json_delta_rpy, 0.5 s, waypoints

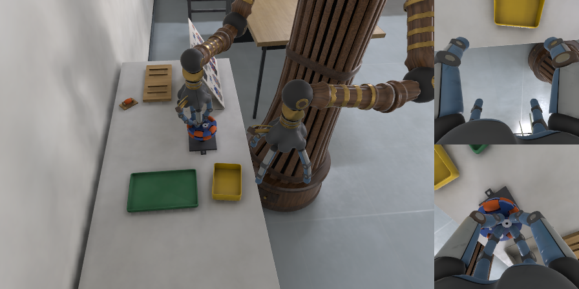R 657 -131 127, 0 0 -100, -48 -88 0, 22, tips 0 -20 179, 21 0 179, 0 21 179, -21 0 179. L 642 266 197, 0 0 -100, 0 -100 0, 195, tips 0 110 179, 110 0 179, 0 -110 179, -110 0 179. Base. Camera 1257 544 991, -49 -45 -75, -69 72 2

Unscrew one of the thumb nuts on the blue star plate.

{"right": {"position": {"x": 0.3, "y": 0.1, "z": -1.5}, "rotation": {"roll": -0.3, "pitch": -0.1, "yaw": -6.6}, "grip": 0.01, "thumb": {"thumb_x": 0.0, "thumb_y": 11.9, "thumb_z": -6.6}, "index": {"index_x": -18.5, "index_y": 0.1, "index_z": -10.1}, "middle": {"middle_x": 0.1, "middle_y": -17.0, "middle_z": -9.3}, "ring": {"ring_x": 16.4, "ring_y": 0.0, "ring_z": -8.9}}, "left": {"position": {"x": 0.0, "y": -0.1, "z": -0.1}}, "base": {"forward": 0.2, "left": 0.1, "turn_left": 0.0}}
